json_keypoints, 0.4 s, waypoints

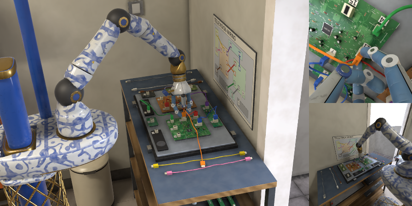R 535 87 68, 1 -28 -96, 4 96 -28, 22, tips 0 29 103, 15 0 148, -13 1 148. Base. Camera 109 -1515 1053, 16 86 -49, 97 -22 -6
{"arm": {"points": [533.9, 120.0, 183.6, 534.3, 66.6, 74.1, 535.9, 106.9, 62.5], "thumb": [0.0, 28.8, 102.7], "index": [14.8, -0.3, 148.4], "middle": [-13.3, 1.2, 148.0]}, "base": [0.0, 0.0, 0.000]}

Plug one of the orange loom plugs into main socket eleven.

{"arm": {"points": [533.4, 83.6, 184.6, 534.9, 70.8, 64.5, 535.8, 98.0, 64.7], "thumb": [0.0, 28.7, 102.8], "index": [1.2, 0.4, 143.8], "middle": [-0.4, 1.4, 143.4]}, "base": [0.0, 0.1, 0.000]}
